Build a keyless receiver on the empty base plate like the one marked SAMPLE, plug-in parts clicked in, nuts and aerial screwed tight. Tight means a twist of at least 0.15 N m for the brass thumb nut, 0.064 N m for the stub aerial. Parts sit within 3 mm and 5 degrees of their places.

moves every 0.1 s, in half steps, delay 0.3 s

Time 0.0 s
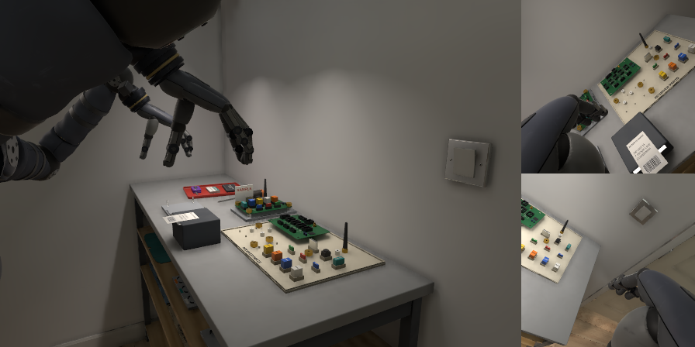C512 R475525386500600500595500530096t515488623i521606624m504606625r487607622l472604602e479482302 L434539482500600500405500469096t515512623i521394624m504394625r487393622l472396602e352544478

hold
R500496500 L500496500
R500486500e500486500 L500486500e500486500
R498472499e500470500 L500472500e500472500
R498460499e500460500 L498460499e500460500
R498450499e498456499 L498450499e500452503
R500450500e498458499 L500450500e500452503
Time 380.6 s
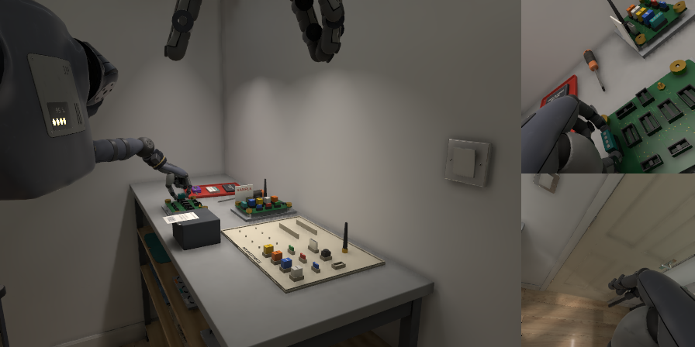C512 R493491323500600500600500505096t515488623i521606624m504606625r487607622l472604602e439475253 L422592567503600503410505456011t516467622i515426625m507455563r490457556l478458550e357538490

L500500500t500505501m500500506r500501505l500501504
Lt500498501m500500506r500501507l501501506
Li500506500r500500505
Li500506500
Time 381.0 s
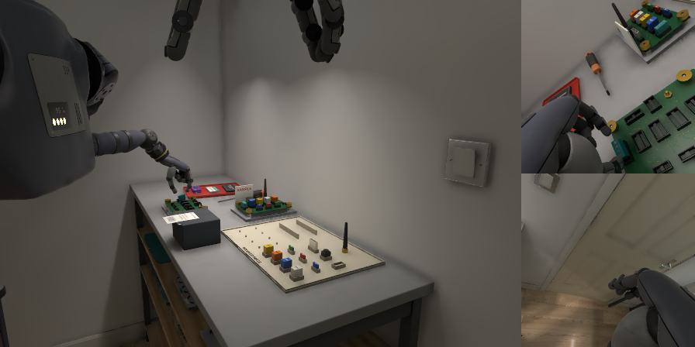C512 R493491323500600500600500505096t515488623i521606624m504606625r487607622l472604602e439475253 L423587568500600500410500457017t515474623i515428625m507456568r490459560l478460554e358534494

Lt500496500i500506500
Lt500496500i501506500
Lt500496500i501506500
Lt500496500i501506500
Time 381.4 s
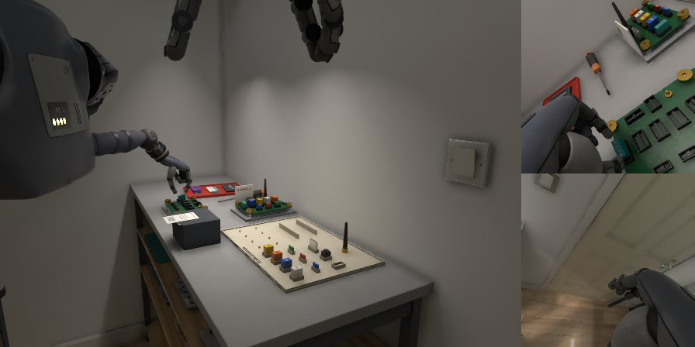C512 R493491323500600500600500505096t515488623i521606624m504606625r487607622l472604602e439475253 L423587568500600500410500457013t515473624i515434626m507456574r490460566l479461560e358534494

Lt499496500i500506500
Lt499496500i500506500
Lt500496500i501506500
Lt500496500i501506499
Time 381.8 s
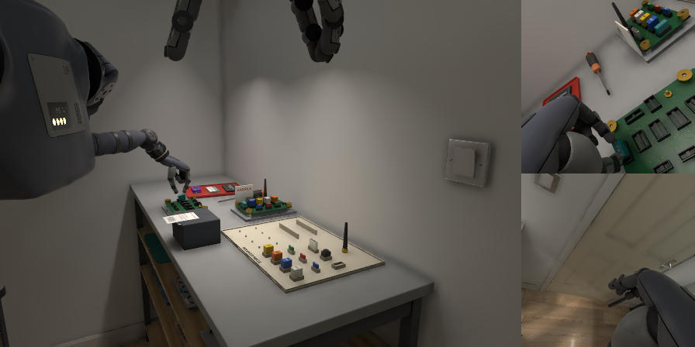C512 R493491323500600500600500505096t515488623i521606624m504606625r487607622l472604602e439475253 L423587568500600500410500457004t515468624i516441626m507456574r490460566l479461560e358534494

Lt500496500
Lt500496500
Lt500495500
Lt500496500
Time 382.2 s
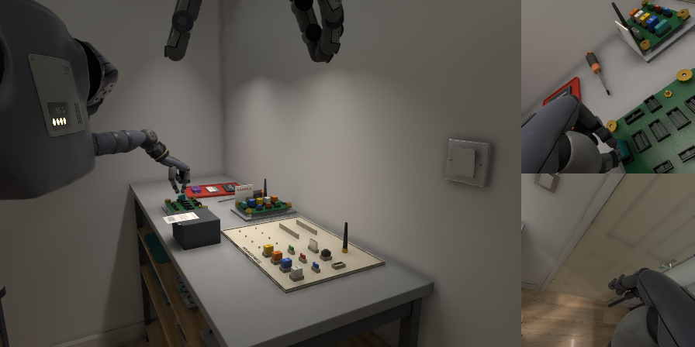C512 R493491323500600500600500505096t515488623i521606624m504606625r487607622l472604602e439475253 L423587568500600500410500457000t515464624i517447626m507456574r490460566l479461560e358534494

Lt501492497i501508497m500500499r500500499l500500499
Lt501495498i501506498m500500497r500500497l500500497
L500502500
L500508500i501505499m500500497r500500497l501500497
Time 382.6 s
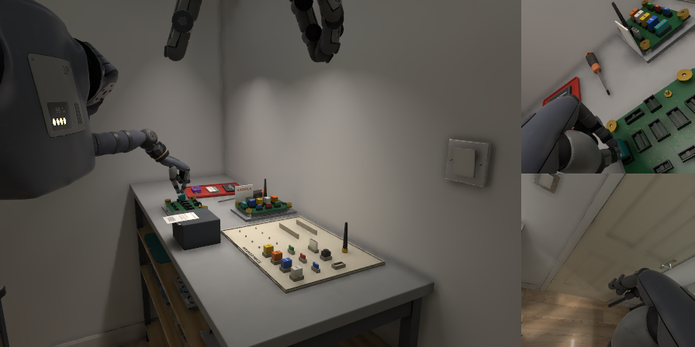C512 R493491323500600500600500505096t515488623i521606624m504606625r487607622l472604602e439475253 L423587568500600500410500457000t515460625i517448625m507456574r490460566l479461560e358534494

L500514500m500500497r500499498l501499498
L500518500t501496499r500499498l500499498
L497522500
L496528499t500495498i500501499e502502501
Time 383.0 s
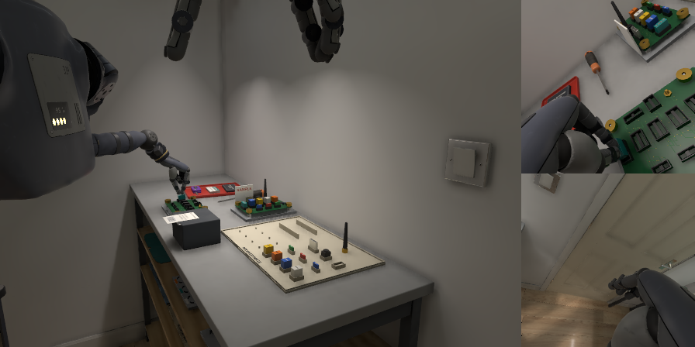C512 R493491323500600500600500505096t515488623i521606624m504606625r487607622l472604602e439475253 L423588568500600500410501457000t515460624i517450625m507456570r490460562l479461556e358535494

L494534501t500495499i500499500m500500501r500500501l500500501
L493534502t500495499i500497501m500500502r500500502l501501502
Lt501489497i501501499m500500503
Lm500500502
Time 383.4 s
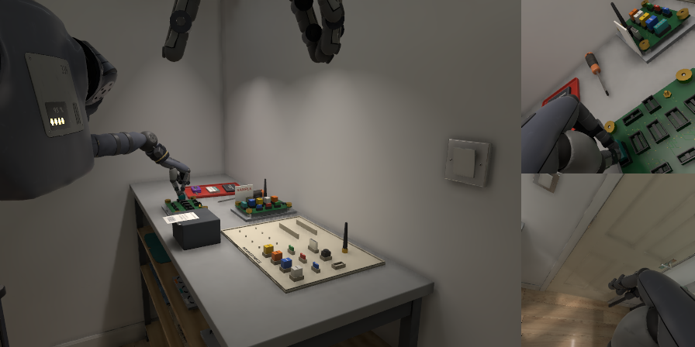C512 R493491321500600500600500505096t515488623i521606624m504606625r487607622l472604602e439475253 L424588568502600501410502457000t515463625i518453624m507456569r490459561l478460555e359535494

Li500502499
L494534501t503467485i505526485m500500499
L493538500t503470488i504522488m500500497r500500497l500500498
L493542500t503476491i503516492
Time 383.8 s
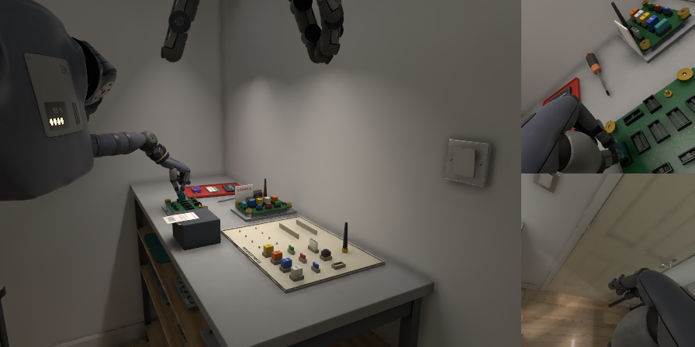C512 R493491322500600500600500505096t515488623i521606624m504606625r487607622l472604602e439475253 L424588568502600501410502457000t515463625i518453624m507456572r490459563l479461557e359535494

Lt502481494i502510496m500500497l500500498
L492544501t502486496i501505498l500499499
Lm499500500l500499500
Lm500500501r500500501
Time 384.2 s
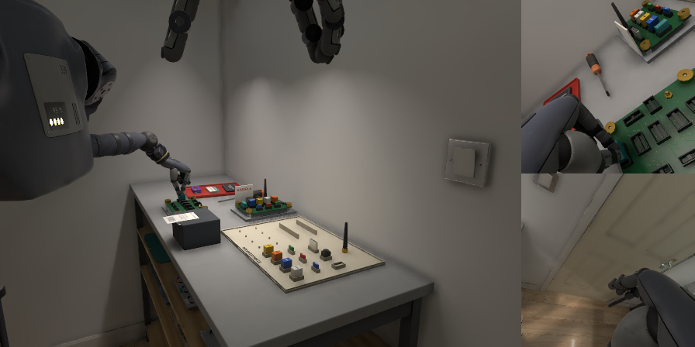C512 R493491321500600501600500505096t515488623i521606624m504606625r487607622l472604602e439475253 L424588568502600502410503457000t514463626i518454624m507456569r490459561l479461555e359535494

L493544500t502485496i501507497
L492548501t502484495i501508497
L492552501t502483495i501509496
Lt502482494i501511495r499499499
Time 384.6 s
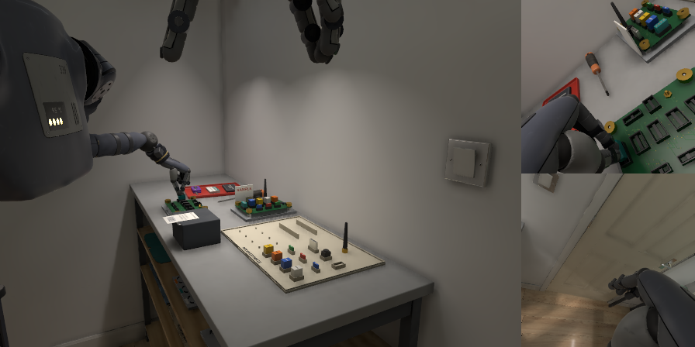C512 R493491321500600501600500505096t515488623i521606624m504606625r487607622l472604602e439475253 L424588568501600502410502457000t514462625i518454624m506456569r490459561l478460555e359535494

L490554503t503480493m500500499
Lt502486496i500506498
Lt502487496i496505498
Li496504498m500500501
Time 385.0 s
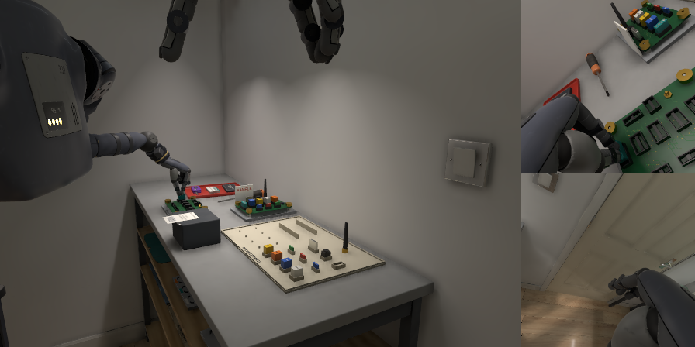C512 R493491321500600501600500505096t515488623i521606624m504606625r487607622l472604602e439475253 L424588568501600502410502457000t514461625i522455624m507456569r490459560l478460555e359535494

L496540512t507492498r500500501
L495522514t508498501i499495502m500500503r500501503l501501502
L495508514i499495502m500500504r500501504l501501503
L496498509t506498500m500500504l500501503
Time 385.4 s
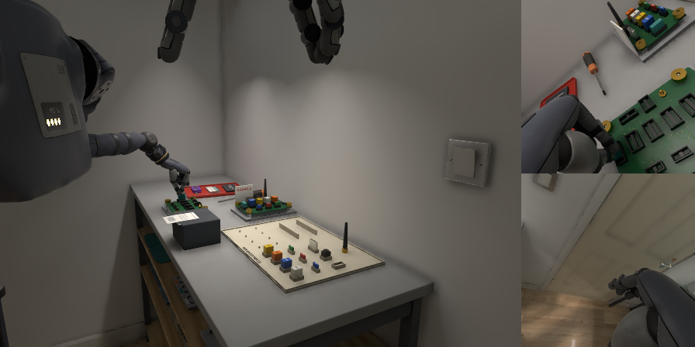C512 R493492320500600501600500505096t515488623i521606624m504606625r487607622l472604602e439475253 L424589566500600501410500457000t507458624i518455624m507456569r490458560l478460555e359535494

L496496505r500500502l500500502
Lm500500502r500500502
L500498500t507484495i501510496m500500499r500500499l501500499
L500500500t507483494i502513494m500500497r500500497l501500497
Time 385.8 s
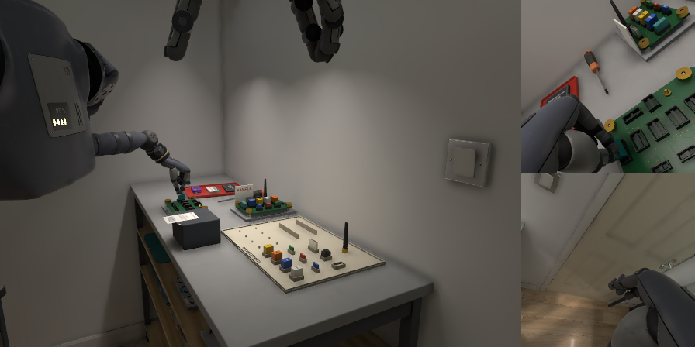C512 R493491323500600500600500505096t515488623i521606624m504606625r487607622l472604602e439475253 L423588568500600500410500457000t509459624i518453624m507456573r490459564l478461558e358534494

Lt507493499i501503499
Lt507500501i499496501m500500499r500500499l500500499
Lt508484494i501512494m500500499
Lt507488496i501509496m500500497r500500497l500499498
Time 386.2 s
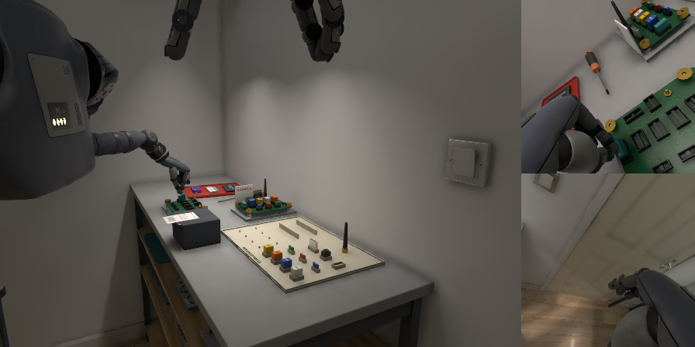C512 R493491323500600500600500505096t515488623i521606624m504606625r487607622l472604602e439475253 L423588568500600500410500457000t508456623i519455624m507456571r490460563l479461557e358534494

Lt507495499i501502500
Lt507498499i501499500m500500497r500500498
L500496500t506500500i500498501m500500499
L500490500t505502500i500496501m500500503r500500502l500500502
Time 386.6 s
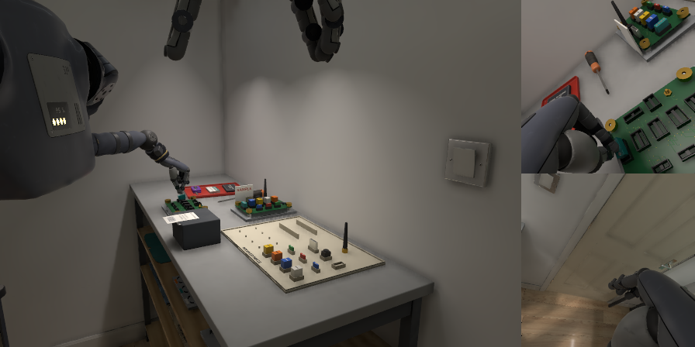C512 R493491323500600500600500505096t515488623i521606624m504606625r487607622l472604602e439475253 L423588568500600500410500457000t508455623i518453624m507456569r490460561l478460555e358534494

L500486500t505510501i499489502m500500506r500502503
L501484498t504520501i499479501m500500506r500500506l501502503
L501488498t503523500i499474501r500499504l501502503
Lt501516500i498482499r500499503l501501503
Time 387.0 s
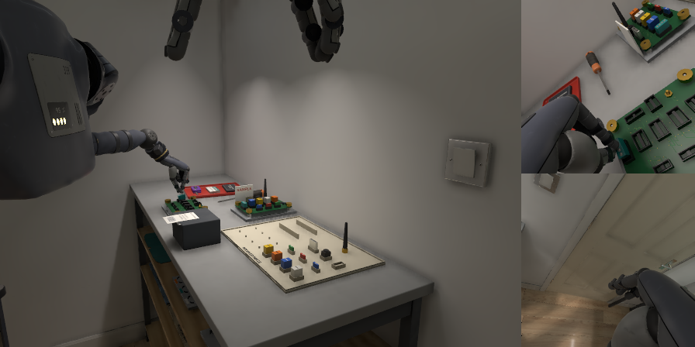C512 R493491323500600500600500505096t515488623i521606624m504606625r487607622l472604602e439475253 L423586568500600500410500457000t510458623i518451625m507456569r490460561l478460555e357534494

hold
Lt501502500i499498499l500499501
L500500500
hold
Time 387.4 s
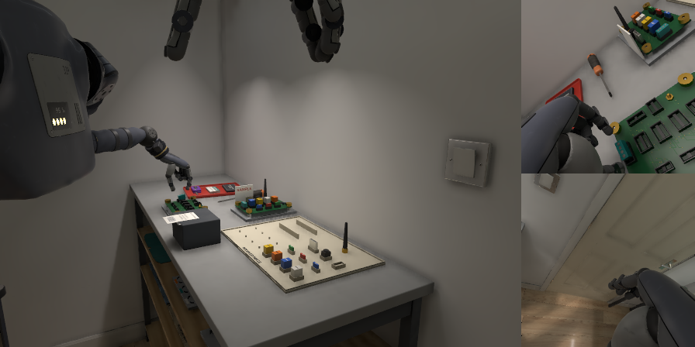C512 R493491323500600500600500505096t515488623i521606624m504606625r487607622l472604602e439475253 L423584568500600500410500457024t514481624i517426626m507456574r490460566l479462559e357533494

Lt501499500i499500500
L500504500502500497500
L498512499506500489500
L497518498508498483500
L497518498509498482500
L497518498508498486500
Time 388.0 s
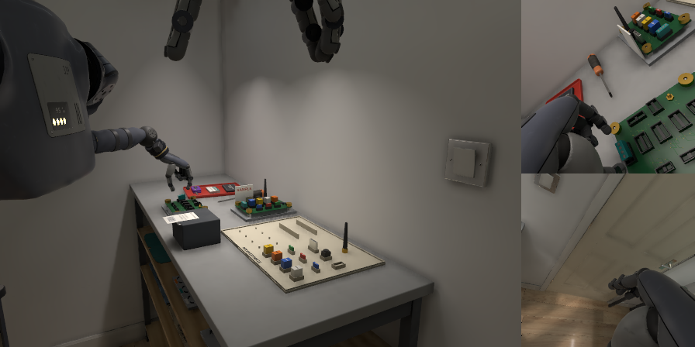C512 R493491323500600500600500505096t515488623i521606624m504606625r487607622l472604602e439475253 L423584568501600501410501457025t515481624i515425626m507456574r490460566l479461559e357533494

L498518499
L501514498
hold
hold
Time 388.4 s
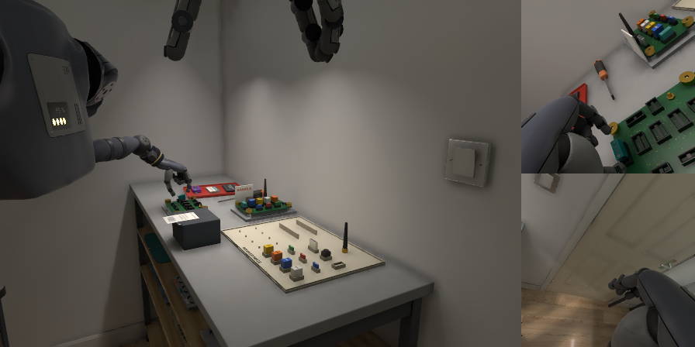C512 R493491323500600500600500505096t515488623i521606624m504606625r487607622l472604602e439475253 L423588568513599507411515456025t515481624i515425626m507456574r490460566l479461559e357540487

L500500500t500496500i500506500
hold
Lt500496501i500506500
Lt500497501i500506500
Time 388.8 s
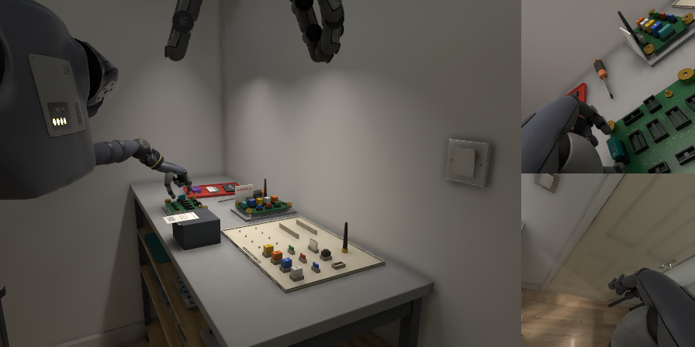C512 R493491323500600500600500505096t515488623i521606624m504606625r487607622l472604602e439475253 L423590568513599507411515456025t515481624i515425626m507456574r490460566l479461559e357540487

Lt500496500i500506500
Lt500494500i500506500
Lt500494500i501506500
Lt500493498i501508498
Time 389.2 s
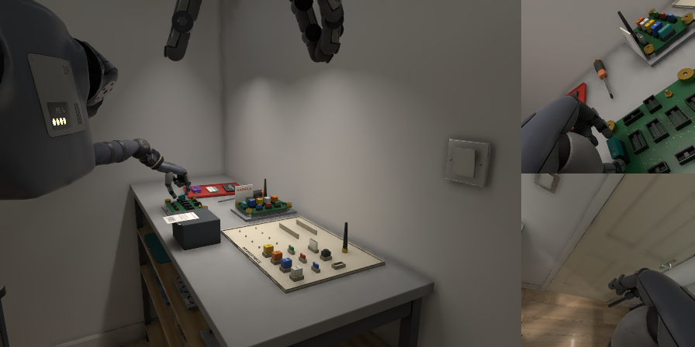C512 R493491323500600500600500505096t515488623i521606624m504606625r487607622l472604602e439475253 L423590568513599507411515456016t515476625i515433626m507456574r490460566l479461559e357540487

Lt501480493i503520492m500500498r500500497l500500498
Lt503469487i505531485m500500497
Lt504466486i506531484m500500497r500500497l501500497
Lt504466486i506532485m500500497r500500497
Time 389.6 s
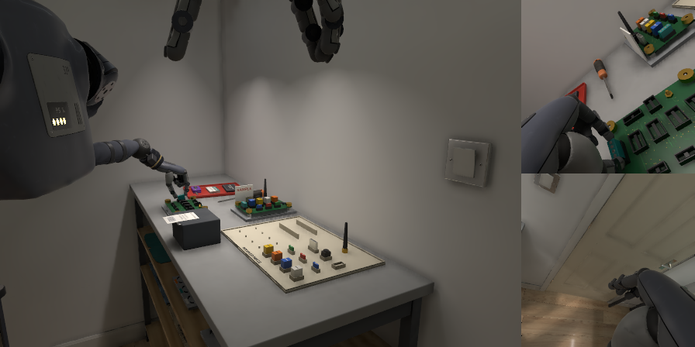C512 R493491323500600500600500505096t515488623i521606624m504606625r487607622l472604602e439475253 L423590568513599507411515456012t515473625i515436626m507456574r490460566l479461559e357540487

Lm500500497r500500497l501499498
Lm500500497r500500497l501500498
Li506532484m500500497r500500497l500500498
L500498500
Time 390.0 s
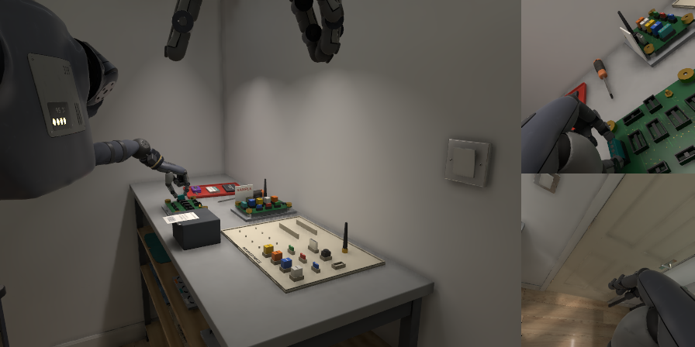C512 R493491323500600500600500505096t515488623i521606624m504606625r487607622l472604602e439475253 L423590568513599507411515456010t515472624i516438625m507456570r490460563l479461556e357540487

L500486503496500505500m500500497r500499497l500500498
L500480503494502511500
L503488502492502517500m500500497l500499498
L503500502490502520500
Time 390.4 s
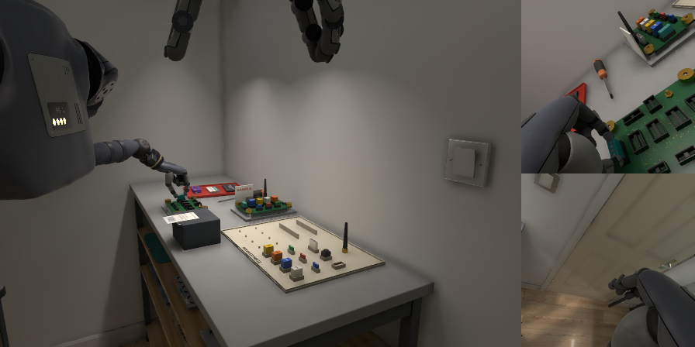C512 R493491323500600500600500505096t515488623i521606624m504606625r487607622l472604602e439475253 L423590568513599507411515456010t515472624i516437625m507456567r490460559l479460554e357540487

L503502502493502512500m500499498r499499499
hold
Lr500499499l500499499
hold
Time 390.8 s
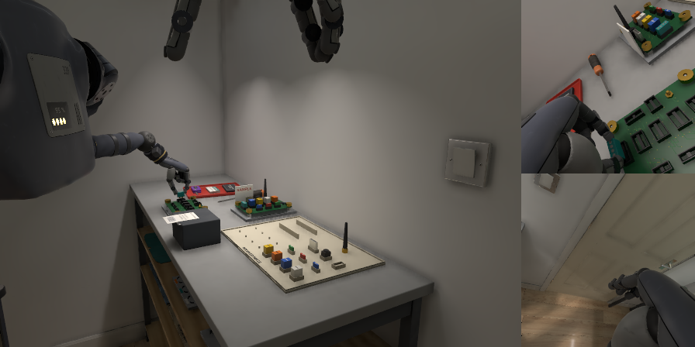C512 R493491323500600500600500505096t515488623i521606624m504606625r487607622l472604602e439475253 L423588568501600501410501457010t515472624i516437625m507456563r490459557l479460552e358534494

L498500499t505465485i507535482r500498499
L498502499501498496500t505463484i507536481
L498506499502496494500t505463483i507537480
L498510499501496496500
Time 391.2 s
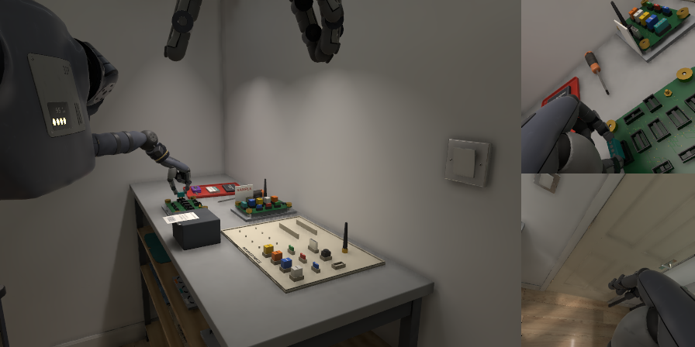C512 R493491323500600500600500505096t515488623i521606624m504606625r487607622l472604602e439475253 L423588568500600500410501457010t515472624i516437625m507455563r490458556l478459551e358534494

L501512498
L501510498
hold
hold
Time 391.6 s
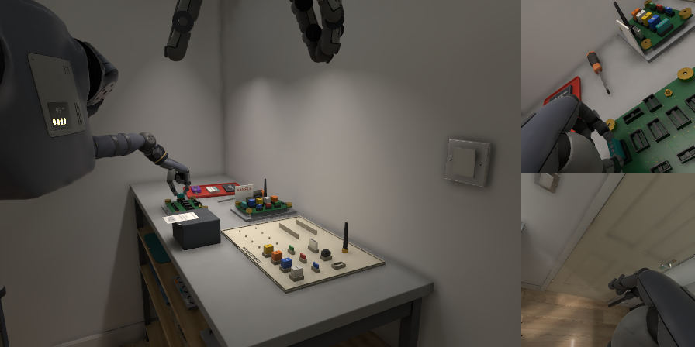C512 R493491323500600500600500505096t515488623i521606624m504606625r487607622l472604602e439475253 L423589568504600501411504455010t515471624i516437625m507455563r490457556l478459551e358536492

hold
L497510500t506460481i508539478
L497512500i508540477
L496516499
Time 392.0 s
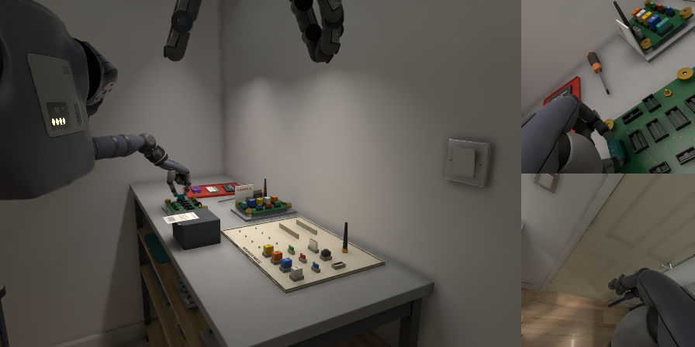C512 R493491322500600500600500505096t515488623i521606624m504606625r487607622l472604602e439475253 L423589568504600501411504455010t515471624i516437625m507455563r490457556l478459551e358536492

L496518499
hold
L496518502
hold
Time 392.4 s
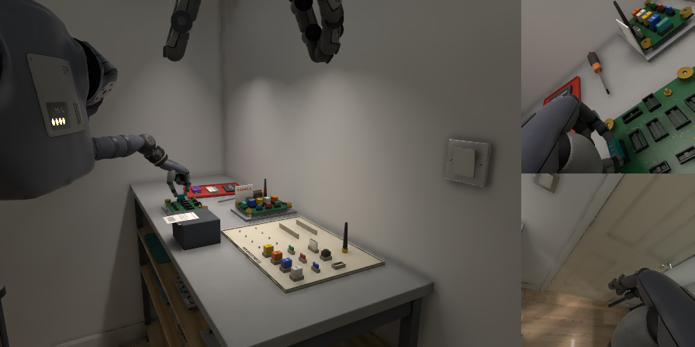C512 R493491322500600500600500505096t515488623i521606624m504606625r487607622l472604602e439475253 L423590568504600502411504455010t515471624i515437625m507455563r490457556l478459551e358537492

hold
L496522499
L496526499
L494526501
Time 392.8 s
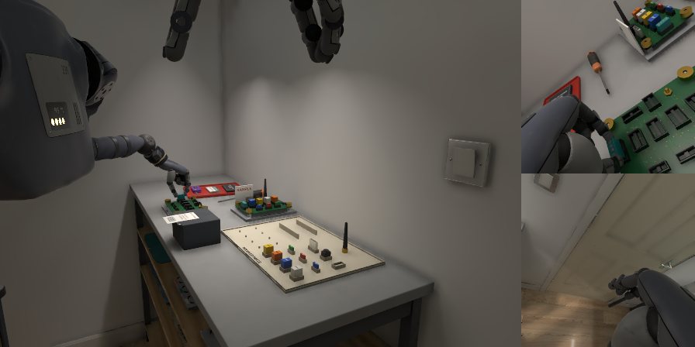C512 R493491322500600500600500505096t515488623i521606624m504606625r487607622l472604602e439475253 L423590568504600502411505455010t515471624i515437625m507455563r490457556l478459551e358537492

Lt505460480
L494524501
hold
hold
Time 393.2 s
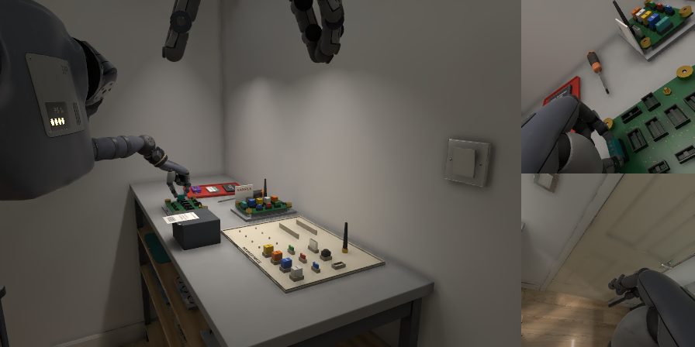C512 R493491322500600500600500505096t515488623i521606624m504606625r487607622l472604602e439475253 L423590568505600502411505455010t515471624i515437625m507455563r490457556l478459551e358537492

L494528501
L494532501
L494532501
hold
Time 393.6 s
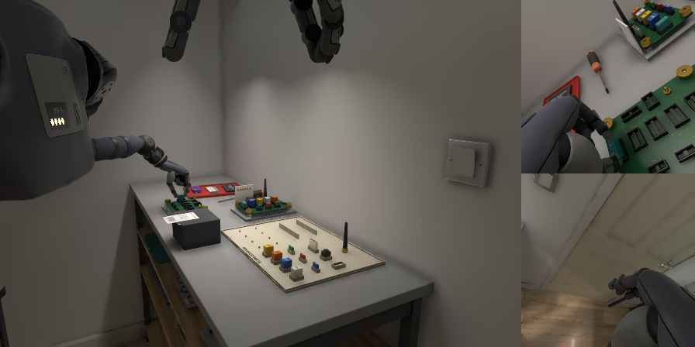C512 R493491322500600500600500505096t515488623i521606624m504606625r487607622l472604602e439475253 L423591568505600502411505455009t515470623i515436625m507455563r490457556l478459551e358537492

hold
L493536502
L492540501
hold
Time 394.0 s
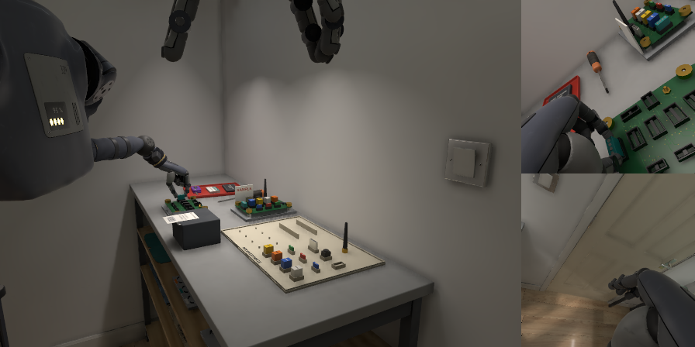C512 R493491321500600500600500505096t515488623i521606624m504606625r487607622l472604602e439475253 L423591568505600502411505455009t515469623i515435625m507455563r490457556l478459551e359537491

hold
hold
hold
L497518500t505464483i508540479
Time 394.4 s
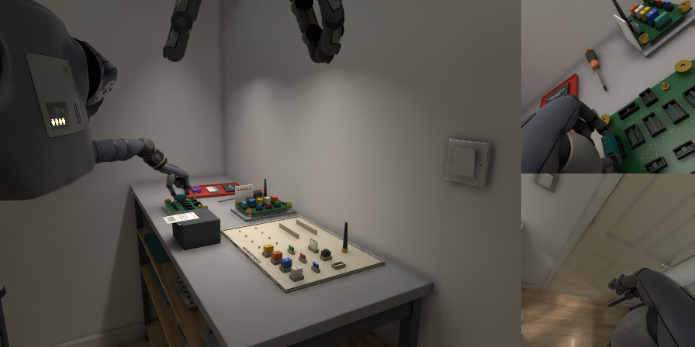C512 R493491322500600500600500505096t515488623i521606624m504606625r487607622l472604602e439475253 L423593568505600502411505455009t515469623i515435625m507455563r490457556l478459551e359538491

L500510500t504467485i507538482
L502504501t504469487i507536484
L503498500t504471488i506534485
Lt504471489i506533486
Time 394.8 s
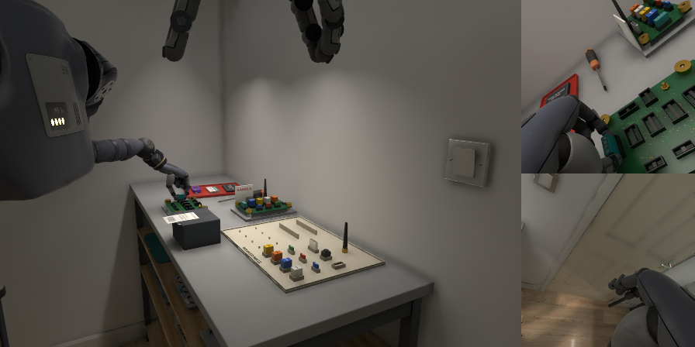C512 R493491322500600500600500505096t515488623i521606624m504606625r487607622l472604602e439475253 L423593568504600502411505455009t515469623i515435625m507455563r490457556l478459551e359538491

Lt504471489i506531487
Lt504471489i505529488
Lt504471489
Li505528488
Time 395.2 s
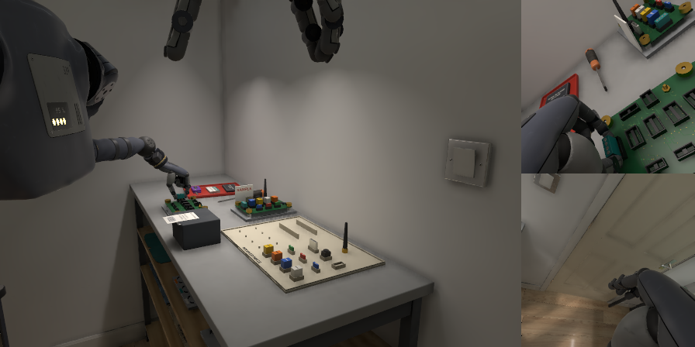C512 R493491323500600500600500505096t515488623i521606624m504606625r487607622l472604602e439475253 L423592568504600501411504455010t514471624i515437625m507455562r490457556l478459551e358537491

Lt504475491i503525490
L502504501t503477492i502523491
L503504502t503479493i503522492
Lt503480494i504520493
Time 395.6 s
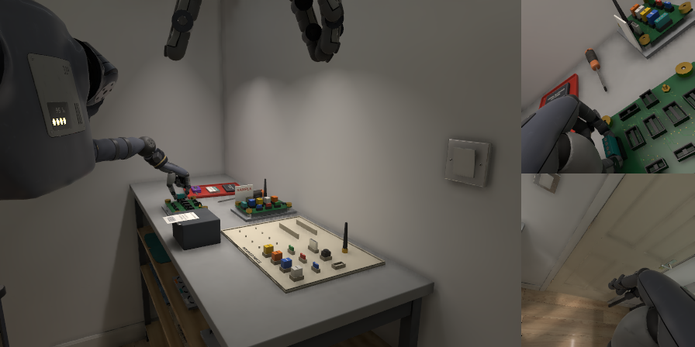C512 R493491323500600500600500505096t515488623i521606624m504606625r487607622l472604602e439475253 L423592568504600501411504455010t514471624i517437626m507455562r490457556l478459551e358537491

Lt502481494i503519493
Li502519494
Lt502482495i502518494
L502504501
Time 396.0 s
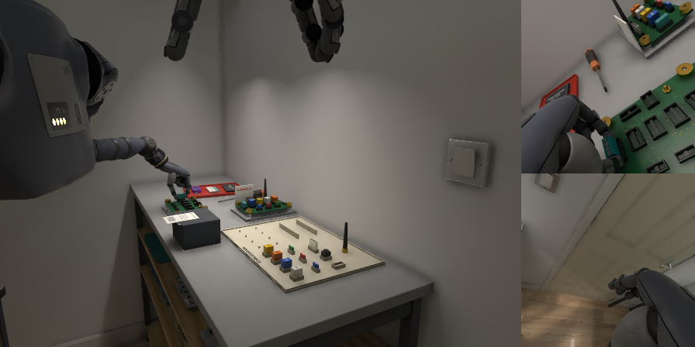C512 R493491323500600500600500505096t515488623i521606624m504606625r487607622l472604602e439475253 L423592568504600501411504455011t515472624i516437626m507455562r490457556l478459551e359537492

L505506504t502484495i503517494
Lt501492498i501508498
Lt500499500i500499500
Lt500501500i500498500
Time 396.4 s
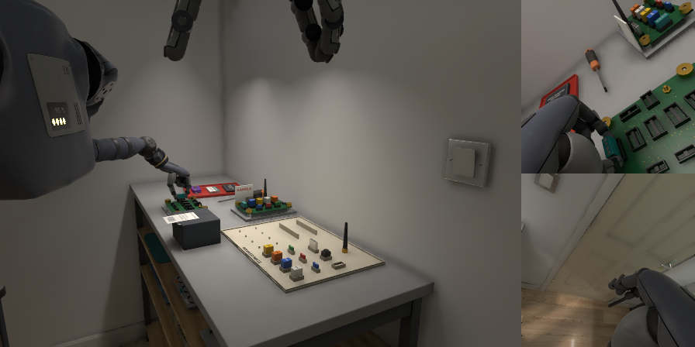C512 R493491322500600500600500505096t515488623i521606624m504606625r487607622l472604602e439475253 L424592568504600501411504455011t515472624i515436626m507455562r490457556l478459551e359537492

Lt500503500i500497500
Lt500504500i500497500
Lt500509500i500492500m500501503r500502502l500501502
L500502500t500510500m500501506r500501504l500501503
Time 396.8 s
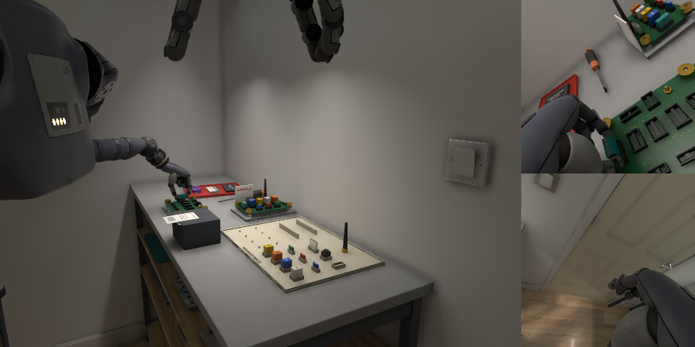C512 R493491323500600500600500505096t515488623i521606624m504606625r487607622l472604602e439475253 L424592568504600501411504455013t515473624i515434626m507455562r490457556l478459551e359537492

Lt500509500i500496499m499500507r500502507l501502506
Lt500501500m499500506l500500504
Lt500498501m500500505r500500504l500500502
Lm500501504r500500502l500500502
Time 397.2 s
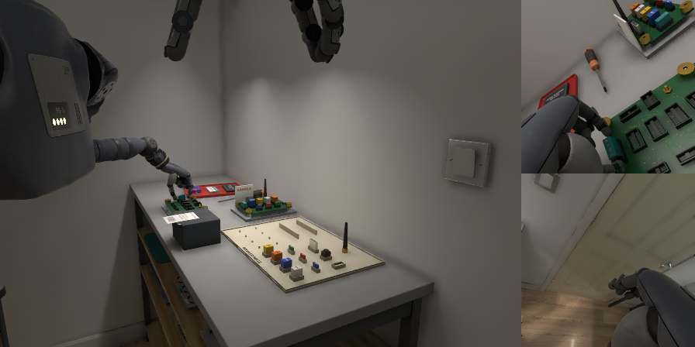C512 R493491323500600500600500505096t515488623i521606624m504606625r487607622l472604602e439475253 L424593569503600501411503455025t515481624i515427626m507456567r490458559l478460553e359538492

Lt500498500m500500502r500500502
Lm500500502
Lm500500501r500500502l501500501
Lr500501501l501500501
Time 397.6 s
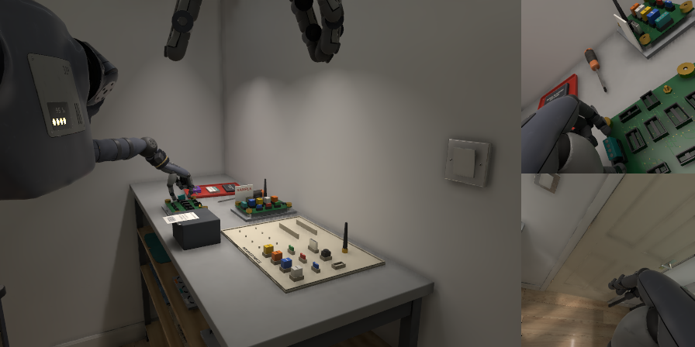C512 R493491323500600500600500505096t515488623i521606624m504606625r487607622l472604602e439475253 L424593569504600501411504455024t515481625i515427625m506456573r490459564l478460557e359538492

L500492500r500501501
L500482500l500501501
L497472498502500497500
L491466496503500492500
L491474496503500492500
